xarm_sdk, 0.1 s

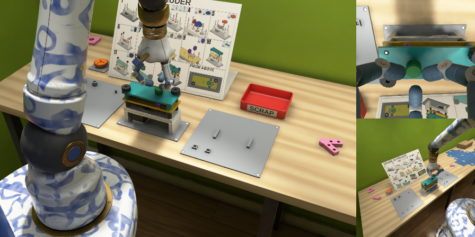R 453 -40 138, 0 1 -100, 60 80 1, 24, tips 0 -22 132, 15 9 133, -17 10 133. Base. Camera -343 -363 694, 75 25 -62, 31 -95 -1
arm.set_servo_cartesian([453.2, -40.1, 138.5, 179.6, -0.1, 142.8])
arm.set_gripper_position(144)
arm.move_thumb(0.0, -22.4, 132.4)
arm.move_index(15.4, 9.1, 132.5)
arm.move_middle(-17.2, 9.8, 132.6)
base.move(0.0, 0.0, 0.0)

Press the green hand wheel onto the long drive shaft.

arm.set_servo_cartesian([453.0, -39.9, 176.3, 179.6, -0.1, 142.8])
arm.set_gripper_position(242)
arm.move_thumb(0.0, -28.4, 132.4)
arm.move_index(23.8, 13.3, 132.6)
arm.move_middle(-23.9, 14.3, 132.6)
base.move(0.2, 0.0, 0.0)
